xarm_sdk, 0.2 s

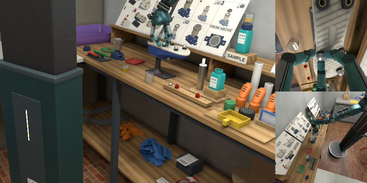R 621 -48 179, 12 -16 -98, 57 -80 20, 21, tips 0 -23 153, 14 8 153, -14 8 153. Base. Camera -696 -640 504, 81 44 -38, 50 -86 6
arm.set_servo_cartesian([620.6, -48.1, 178.5, 168.3, -0.3, 35.6])
arm.set_gripper_position(119)
arm.move_thumb(0.0, -23.1, 152.8)
arm.move_index(14.3, 8.3, 152.8)
arm.move_middle(-14.2, 8.2, 153.1)
base.move(0.0, 0.0, 0.0)

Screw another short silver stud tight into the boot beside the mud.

arm.set_servo_cartesian([620.8, -48.4, 178.8, 168.2, -0.3, 35.6])
arm.set_gripper_position(17)
arm.move_thumb(0.0, -2.1, 142.8)
arm.move_index(-9.4, -6.1, 136.6)
arm.move_middle(10.4, -6.2, 135.9)
base.move(0.2, 0.0, 0.0)
